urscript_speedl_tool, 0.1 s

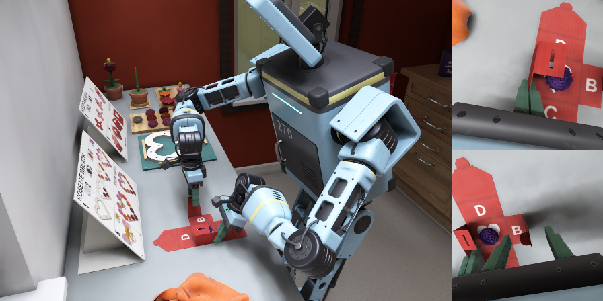R -124 781 1067, 0 100 -3, -29 2 96, 61. L -41 843 930, -49 86 -15, -25 3 97, 1. Base. Camera 860, -1 49 87, 100 2 0

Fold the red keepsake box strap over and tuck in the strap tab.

speedl(in_tool([0.006, 0.007, 0.011, 0.30, 0.29, -1.06]), a=5) # right
rq_move(114) # right
speedl(in_tool([0.000, 0.000, 0.000, 0.00, 0.00, 0.00]), a=5) # left
rq_move(255) # left
set_base([0.000, 0.000, 0.00])
